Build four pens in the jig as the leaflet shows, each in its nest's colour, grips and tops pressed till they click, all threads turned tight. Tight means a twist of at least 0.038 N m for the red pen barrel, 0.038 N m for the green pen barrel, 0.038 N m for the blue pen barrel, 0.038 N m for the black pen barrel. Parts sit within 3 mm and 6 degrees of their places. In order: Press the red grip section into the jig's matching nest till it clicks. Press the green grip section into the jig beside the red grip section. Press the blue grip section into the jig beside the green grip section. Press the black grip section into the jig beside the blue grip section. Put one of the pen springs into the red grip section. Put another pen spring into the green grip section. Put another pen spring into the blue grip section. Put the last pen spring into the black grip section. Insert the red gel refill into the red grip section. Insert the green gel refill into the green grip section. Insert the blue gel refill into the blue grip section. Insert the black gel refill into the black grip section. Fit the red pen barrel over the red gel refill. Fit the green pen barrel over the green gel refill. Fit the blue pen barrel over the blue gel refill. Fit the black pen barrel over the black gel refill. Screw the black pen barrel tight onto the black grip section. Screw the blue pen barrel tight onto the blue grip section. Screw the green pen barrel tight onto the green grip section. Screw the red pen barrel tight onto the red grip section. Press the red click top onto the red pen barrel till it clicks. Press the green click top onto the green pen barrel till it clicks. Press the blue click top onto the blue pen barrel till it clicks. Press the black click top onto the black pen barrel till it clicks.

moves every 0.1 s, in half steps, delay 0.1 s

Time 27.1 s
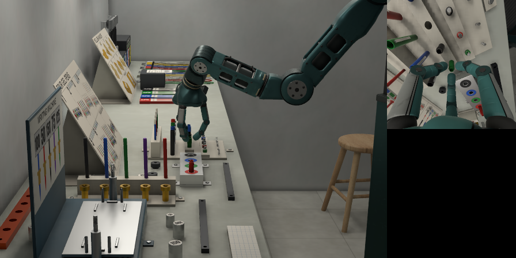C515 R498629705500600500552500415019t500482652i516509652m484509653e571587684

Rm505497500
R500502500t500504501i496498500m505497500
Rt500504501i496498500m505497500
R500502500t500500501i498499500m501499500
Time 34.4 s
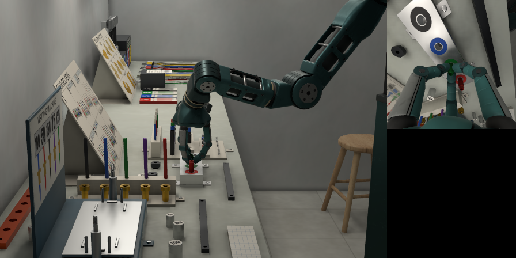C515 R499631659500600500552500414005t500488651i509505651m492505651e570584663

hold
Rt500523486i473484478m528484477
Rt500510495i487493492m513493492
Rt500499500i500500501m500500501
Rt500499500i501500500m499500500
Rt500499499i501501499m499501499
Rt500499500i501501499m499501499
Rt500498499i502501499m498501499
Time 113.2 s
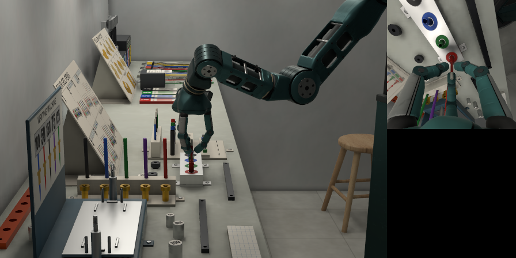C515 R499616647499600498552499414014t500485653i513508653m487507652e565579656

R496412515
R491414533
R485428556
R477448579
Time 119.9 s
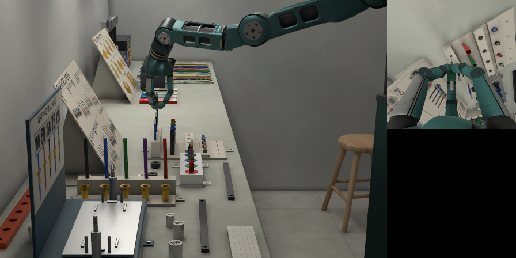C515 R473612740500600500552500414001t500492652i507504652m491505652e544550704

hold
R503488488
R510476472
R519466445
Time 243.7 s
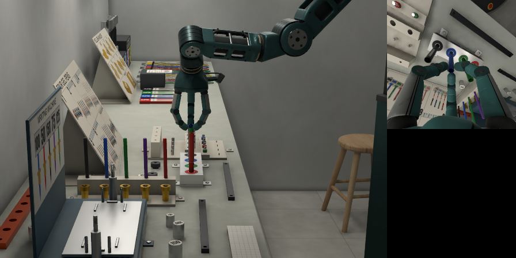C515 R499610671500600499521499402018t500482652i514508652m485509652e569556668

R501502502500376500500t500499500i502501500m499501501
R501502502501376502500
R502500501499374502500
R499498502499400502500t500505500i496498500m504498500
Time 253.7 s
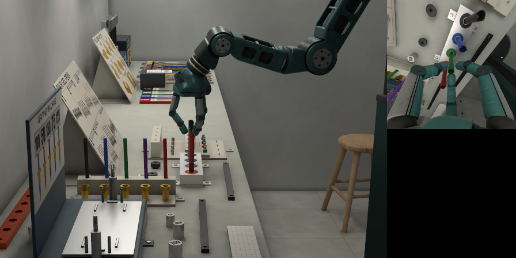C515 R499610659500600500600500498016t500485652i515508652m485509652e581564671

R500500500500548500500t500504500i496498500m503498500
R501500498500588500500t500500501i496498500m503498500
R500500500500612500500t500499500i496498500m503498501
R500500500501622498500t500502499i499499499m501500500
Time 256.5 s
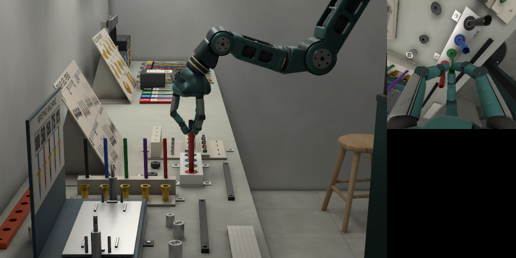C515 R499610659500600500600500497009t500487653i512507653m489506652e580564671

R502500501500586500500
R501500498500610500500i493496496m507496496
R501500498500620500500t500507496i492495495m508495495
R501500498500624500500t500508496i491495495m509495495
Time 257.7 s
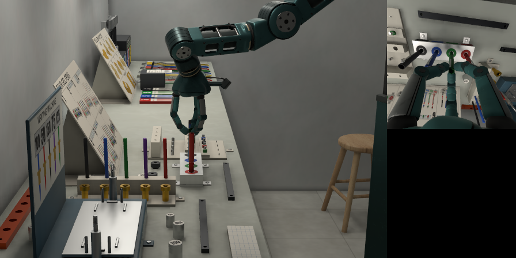C515 R499611659500600500472500404012t500485653i513507652m488507652e557542660

R502500499500382500500t500495499i504502500m496502500
R504500501499376502500t500496500
R501500502499374502500m497502500
R501500502502374501500
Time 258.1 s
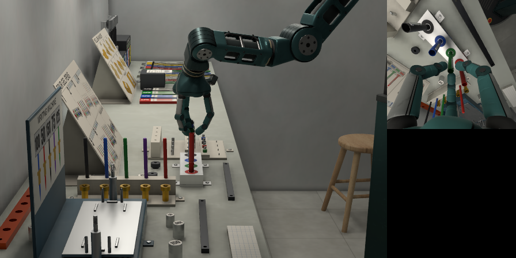C515 R499610659500600499555499417021t500481652i516509652m484509652e572557664

R501500502502376501500
R501500502500376500500
R499500502499390502500t500504500i497498500m503498500
R498500501499430502500t500505500
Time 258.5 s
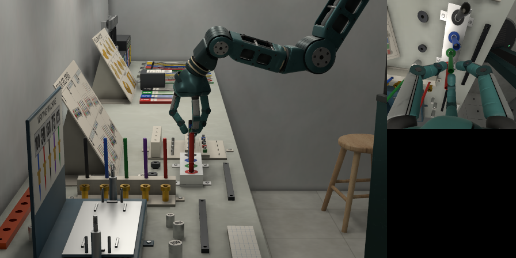C515 R499610659501600500598499478022t500481652i516509652m483510652e579562669

R499500502499480502500t500505500i496498500m504498500
R500500500500538500500t500505500i496498500m504498500
R502502499501582498500t500505500i496498500m504498500
R501500498500608500500t500500499i501500500m504498500
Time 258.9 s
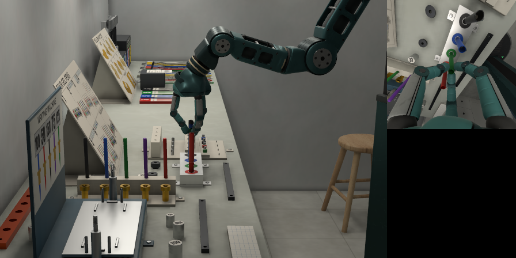C515 R499610659500600500598500480012t500487653i513507653m487507652e580563670

R501500498500620500500t500502499i497498499m502499499
R500500500500624500500t500506497i493496496m506497496
R500500500501628498500t500509496i489494494m508495495
R500500500501626498500
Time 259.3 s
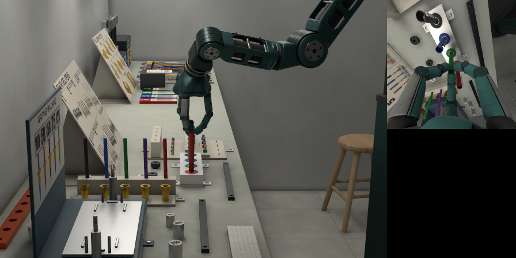C515 R499611659500600499550499414009t500488652i512507652m489507652e573558664

R498498499502626499500t500505498i495497497m505497497
R500498500502624499500t500501500i499500500m501499500
R500498500502602499500t500499500i501501500m499501500
R502498501501530498500t500498500i502501500m498501500
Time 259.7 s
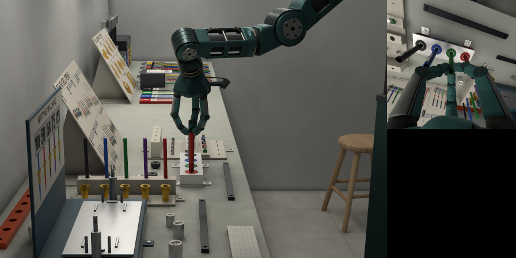C515 R499611659499600500460500409011t500487653i512507652m488507652e554540660

R500498500499454498500t500498500i502501500m498501500
R502500501500404500500t500498500i502501500m497502500
R502500501500384500500t500495499i504502500m497502500
R504500501500376500500
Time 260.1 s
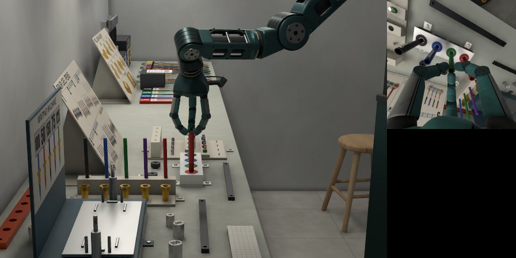C515 R499611659500600499500500400016t500484653i514508652m486508652e560546660

R502500501500374500500t500497500m498501500
R502500501502376501500
R501500502501376502500
R501500502499376502500
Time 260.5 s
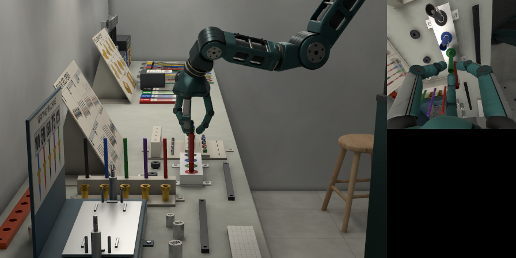C515 R499610659501600500585500447022t500480652i517510652m484509652e577561667

R501500502499386502500t500503500i498499500m502499500
R499498502499426502500t500505500i497498500m504498500
R499500502500466500500t500505500
Rt500505500i496498500m504498500
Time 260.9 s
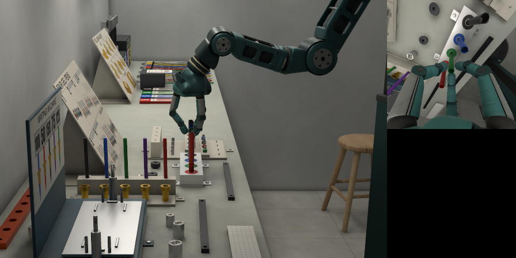C515 R499610659500600500600500500016t500485653i515508652m486508652e581564671

Rt500505500i496498500m504498500
Rt500501500i496498500m499500500
R502500501500500500500i496498501
R500500500500508500500t500504498i497498498m504497498
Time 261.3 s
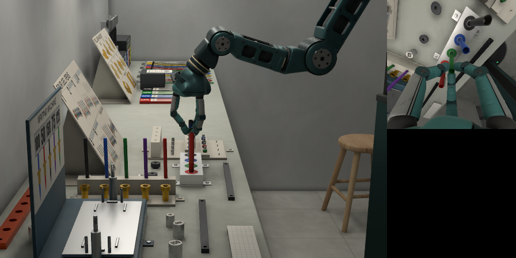C515 R499610659500600500600500501012t500486653i512507653m487508653e580564671

R500502500500542500500t500508496i494496496m509495496
R501502498500580500500t500507497i497498497m507496497
R501500498500606500500i496497497
R501500498500618500500t500507497i495496497m506496497
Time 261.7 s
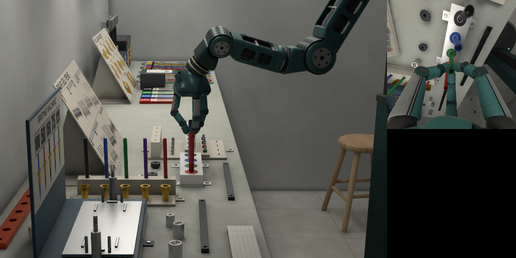C515 R499611659500600500589500454009t500487652i511506652m489506652e578562668

R500500500500624500500t500508497i494496496m507496497
R498500499500626500500t500509496i493495496m507495496
R498500499501624498500i492495496m508495496
R500500500501624498500t500506497i495496497m505496497
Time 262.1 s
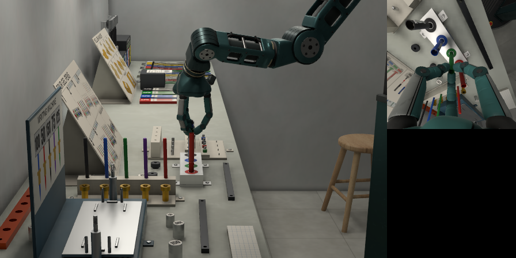C515 R499611659500600499531500405008t500488653i511506652m489506652e570555663

R500498500500620500500t500502499i498499499m501499499
R500498500500608500500t500499500i501500500m499500500
R500498500501542498500t500499500i501501500m499501500
R500500500501466498500t500498500i502501500m498501500
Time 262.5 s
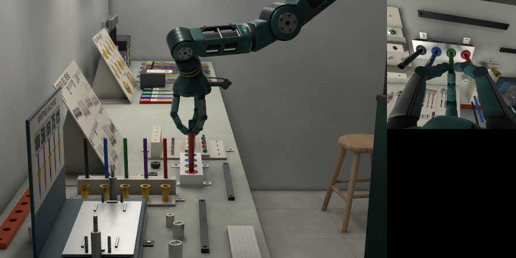C515 R498610659500600500457500410012t500486653i512507652m488507652e553539660

R502502501500410500500t500498500i502501500m498501500
R502500501499386502500t500495499i504502500m496502500
R504500501499376502500
R501500502502374501500
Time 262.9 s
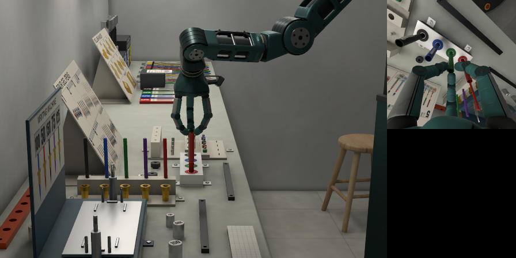C515 R499610659500600499517499402018t500482653i515508652m485508652e563549661

R501500502502374501500t500499500
R501500502500376500500
R502500501500378500500
R502500501499382502500t500501500
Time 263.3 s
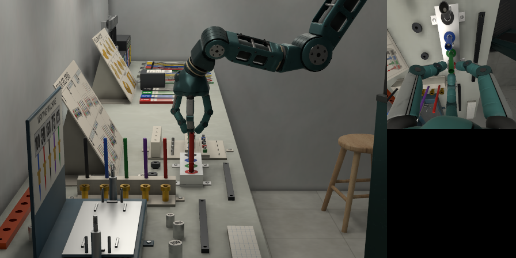C515 R499610659501600500588499452021t500480652i516509652m484509652e576560666

R499500502499416502500t500505500i497498500m503498500
R499500504499460502500
R499500502500518500500t500505500i497498500
R500502500500566500500t500505500i496498500m503498500
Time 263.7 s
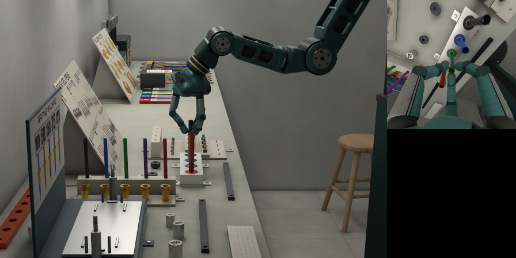C515 R499610659500600500600500493014t500485652i513508652m486508652e580563671

R501500498500600500500t500499500m503498500
R502500499501616498500t500499500i499499501m503498501
R501500498501624498500i501501500m504498500
R498500499500626500500t500504499i497498499m502499499
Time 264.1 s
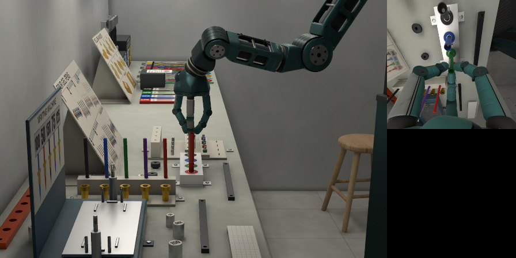C515 R499610659501600499566499425012t500484653i512507653m489506653e573558665

R498500499502626501500t500508497i493496496m505497496
R500500500500624500500t500509496i491495495m506496495
R500500500500622500500t500502499i497498499m503498499
R500498500500616500500t500497501i502501501m499500502
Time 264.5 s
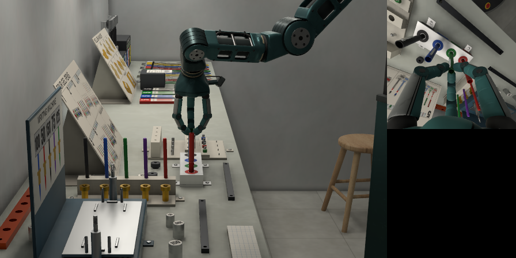C515 R499611659499600499494499400009t500487652i511506652m490506652e563549661

R501498502501564498500m499501501
R502500501501486498500t500497500i503502500m498501500
R502502501500422500500t500497500i503502500m497501500
R502500499500390500500t500495500i504502500m495503500
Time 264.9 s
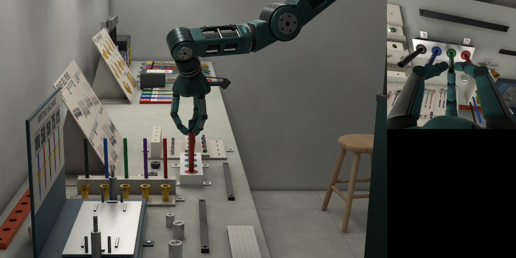C515 R499611659500600499479499402016t500482653i514508653m488507653e558544660

R502500501500378500500t500498500m495503500
R501500502500376500500
R501500502499376502500
R501500502499374502500
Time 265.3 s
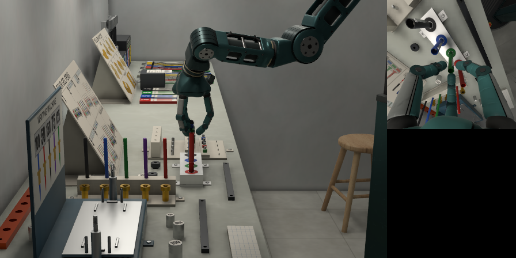C515 R499610659501600499562499422023t500480653i517510653m483510653e572558664

R501500502501376502500
R502500501501378502500
R499500502499406502500t500507500i495497500m505497500
R498500501499446502500
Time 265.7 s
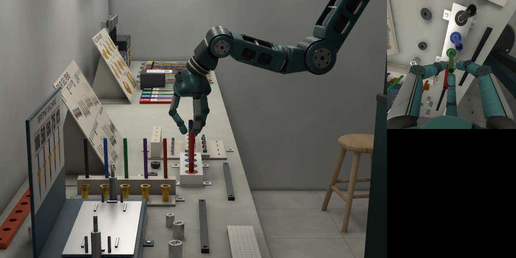C515 R499610659500600500599500485023t500480653i517510653m483510653e580563669

R498500501500480500500t500507499i494497499m505497499
R500500500t500507499i498499499m505497499
Rt500501499m505497499
R502500499500500500500t500502499i495497498m503498499
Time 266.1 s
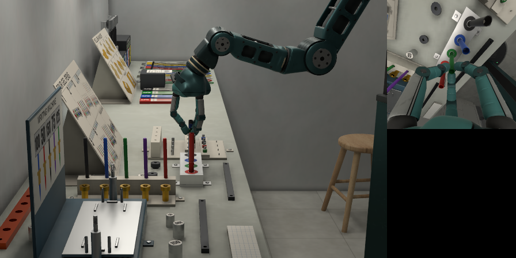C515 R499610659500600500600500500011t500488653i513508653m488507653e580564671

R502500501t500505497i490494495m507496496
Rt500506497m506497496
R500500500500520500500t500506497i492495496
R501500498500558500500i494496496
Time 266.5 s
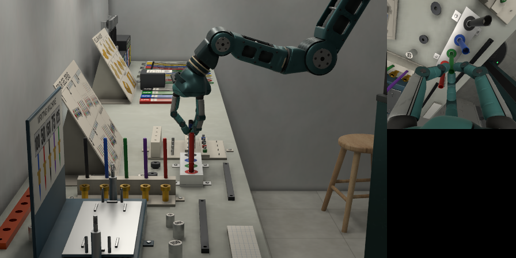C515 R499611659500600500600500496009t500488652i511507652m489507652e581564671

R502500499501592498500i494496497
R502500499500612500500m507496496
R501500498500622500500t500507497i492495496m508496496
R500498500500626500500m509495495
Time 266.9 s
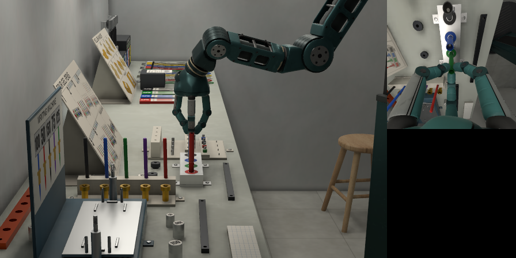C515 R499611659500600499571499430009t500488652i511507652m489506652e575559665

R500498500501626498500t500508496i491495495
R501498498502626499500
R501498498502624499500t500504498i496497498m505497498
R500498500501622498500t500499500i500500501m500500501
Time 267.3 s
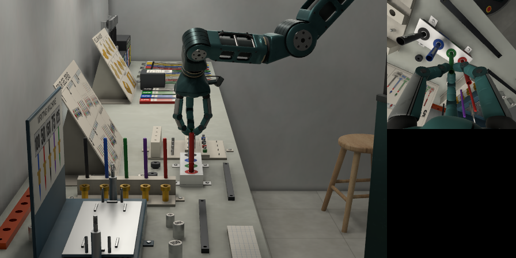C515 R499611659499600500491500400009t500488652i511506652m489506652e561547660

R499498502501584498500t500499500i501501500m499501500
R502498501501506498500t500499500i501501500
R501500498500436500500t500498500i502501499m498501499
R502500499498396499500t500497500m497502500
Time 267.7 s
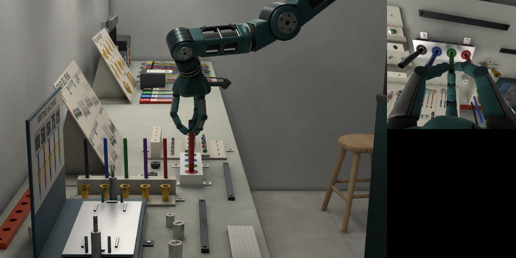C515 R499611659500600500476500403013t500485653i513507653m487507652e558544660

R502498501500380500500t500494500i504502500m496502500
R503500503500376500500t500495499
R502502501502374501500t500497499
R501502502500376500500t500500499
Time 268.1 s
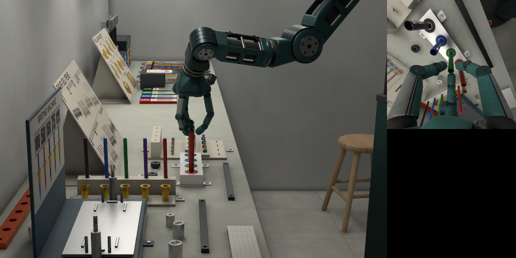C515 R499611659500600499559499419022t500480652i516509653m484509652e572557664

R501500502500374500500t500501500
R501498502499376502500
R499498502499396502500t500503501i495497500m504498501
R499500502499440502500t500504501
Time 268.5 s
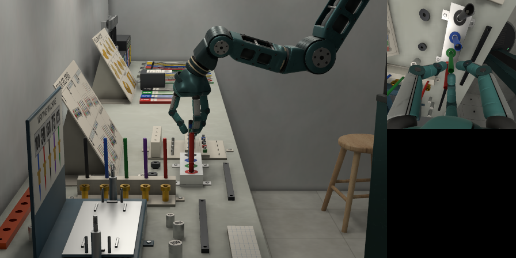C515 R499610659500600500599500483022t500481652i517510653m484509652e579563669

R500502500500494500500t500504500i495497500m504498500
R500502500500548500500t500506500i495497500m505497500
R500500500500588500500t500506500i495497500m505497500
R500500500500612500500t500501500i498499499m503499499
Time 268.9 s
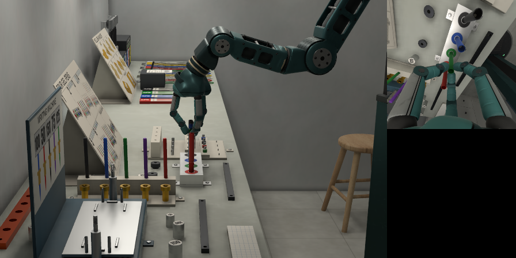C515 R499610659500600499594500467011t500486654i511506654m488507654e579563669

R500500500500620500500t500504497i494497496m507496495
R498500499500624500500t500507495i490495493m510494493
R498500499501626498500t500508495
R498498499501626498500i492495495
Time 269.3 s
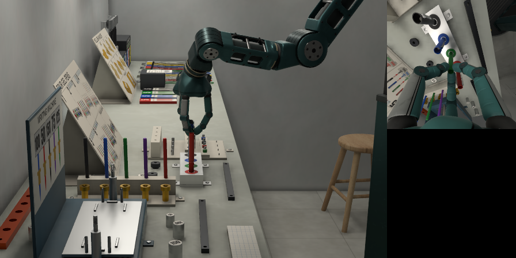C515 R499611659500600499535499407008t500486652i509505652m489506652e568554663

R498498499502624501500t500504499i496497498m505497498
R500498500502620501500t500500501i499500500m501500500
R501496502500588500500t500499500i501500500m499501500
R501498502501512498500t500499500i501501500m499501500
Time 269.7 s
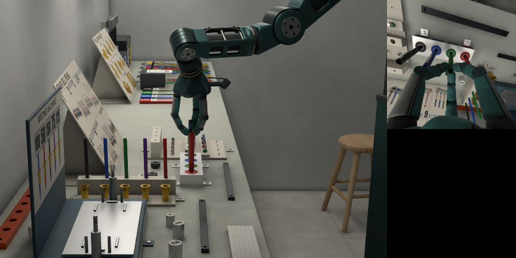C515 R499611659499600500462500407010t500485653i510506652m488507653e557543660

R500500500501442498500t500498499i502501499m498501499
R502500501500398500500t500497500i502501500m498501500
R504500501499380502500t500497500i505503500m496502500
R504500501500376500500
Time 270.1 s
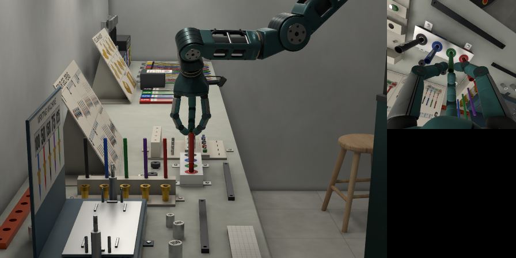C515 R499610659500600499515499401017t500482653i513508652m486508653e565551661

R502500501500374500500t500499500
R499500502500374500500
R501502502499374502500
R501500502499376502500
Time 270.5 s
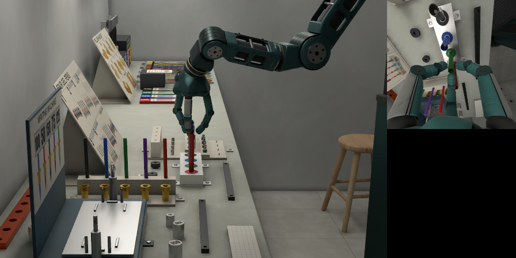C515 R499610659501600499587499450021t500481653i517510652m484509653e577561667

R499500502501392502500t500505500i496498500m504498500
R498498501499434502500
R500500500500472500500t500505500i496497500m505497500
Rt500501500i495497500m505497500
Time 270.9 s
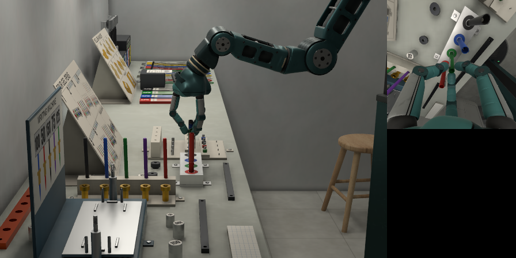C515 R499610659500600500600500500014t500485653i513508653m487507653e580564671

Rm505497500
Rt500503499i498499499m502499499
Rt500507497i495497496m505497496
Rt500510496i490494494m509495494
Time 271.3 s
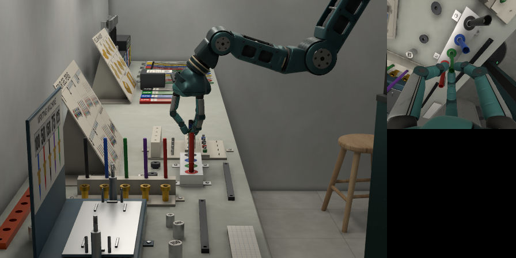C515 R499610659500600500600500501010t500486653i512507653m489506653e580564671

R500502500500502500500t500509496
R502500501500530500500
R502500501500566500500t500507497m509495495
R502500501500598500500
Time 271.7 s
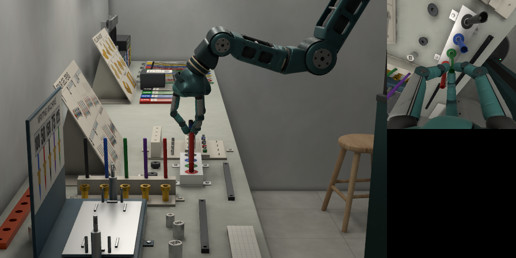C515 R499610659500600500598500479008t500488652i511506652m490506652e580563670

R502500501500616500500
R500500500500624500500
R500500500501624498500
R501500498501624498500
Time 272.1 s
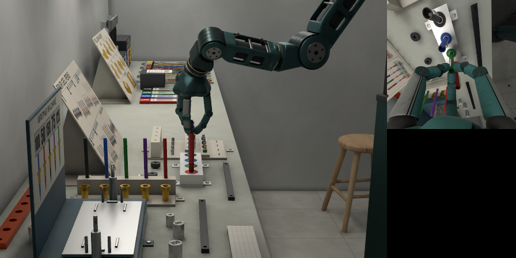C515 R499611659500600499549499413008t500488652i511506652m490506652e571556663

R501500498500626500500t500506497i493495496m507496496
R500500500500624500500t500502499i497498499m503498499
R500500500501618498500t500499500i501500500m499500500
R502498501501574498500t500499500
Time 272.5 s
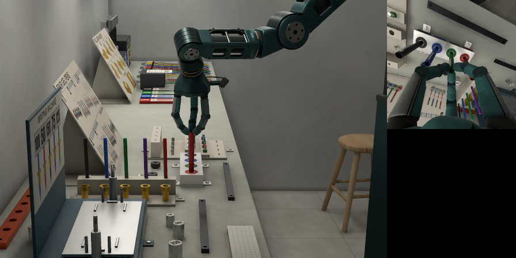C515 R499611659500600500465499407010t500487653i512507653m489506652e555541660

R502500501501516498500t500498500i501501500m498501500
R502502501500458500500i502501500m498501500
R502500499500418500500t500496500i504502500m496502500
R502500499500398500500t500496500m496502500
